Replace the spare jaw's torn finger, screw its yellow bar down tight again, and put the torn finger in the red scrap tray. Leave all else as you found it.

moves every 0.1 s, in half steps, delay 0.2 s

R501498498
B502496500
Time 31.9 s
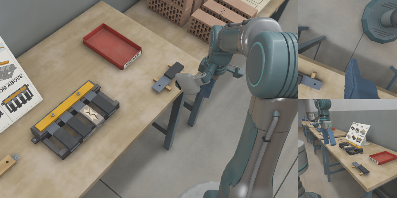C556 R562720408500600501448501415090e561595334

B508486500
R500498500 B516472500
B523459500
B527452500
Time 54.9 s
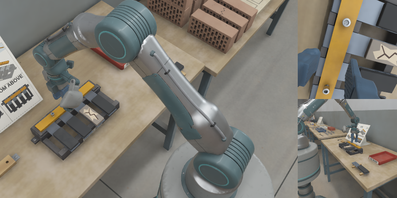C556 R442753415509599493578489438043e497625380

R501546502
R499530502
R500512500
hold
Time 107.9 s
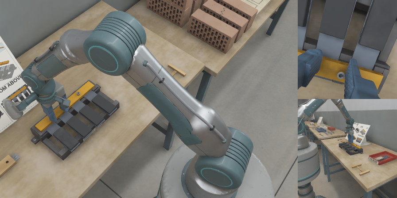C556 R429758403500600500437500422040e491627373

R484498496
hold
hold
hold
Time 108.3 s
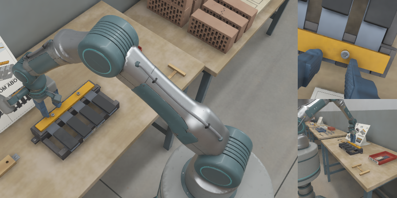C556 R423758407501600500437500422040e488632374

R501474498500500500540
R507446494500500500540
R522418480501500502540
R540406465500500500534
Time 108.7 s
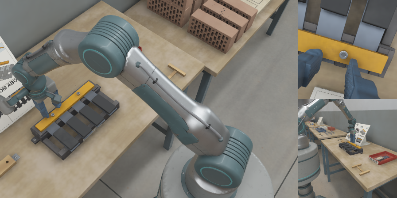C556 R423757407500600500437500422040e488631374

R549400456
R550406456
R542426464
R530448473
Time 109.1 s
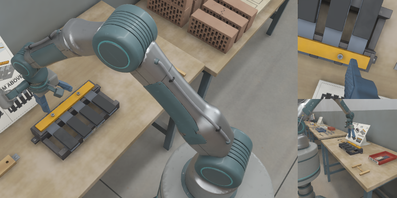C556 R430736399500600500437500422090e502613365

R515474486
hold
R502498499
hold
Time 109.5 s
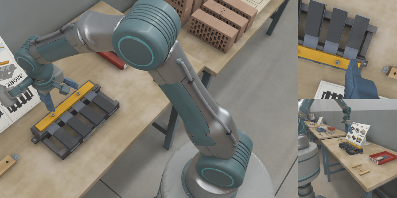C556 R435727395500600500437500422090e507609362

hold
hold
R504498501
hold
hold
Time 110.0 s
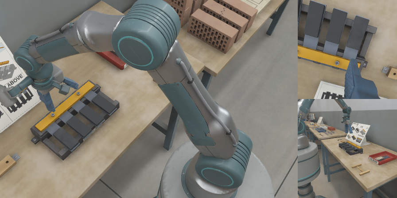C556 R435727395500600500437500422090e507609362

R502496499
hold
hold
hold
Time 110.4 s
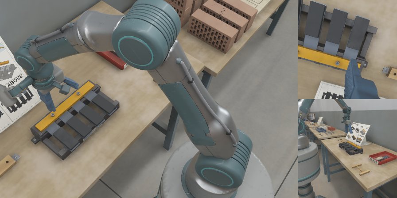C556 R435727395500600500437500422090e507609362

hold
hold
hold
hold
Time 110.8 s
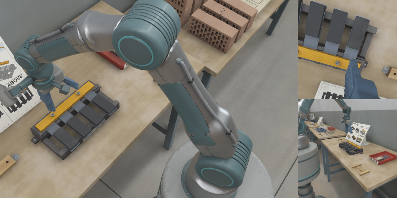C556 R435727395500600500437500422090e507609362

hold
hold
hold
hold
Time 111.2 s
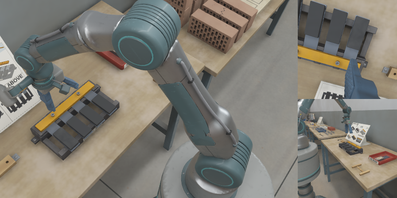C556 R435727395500600500437500422090e507609362

done
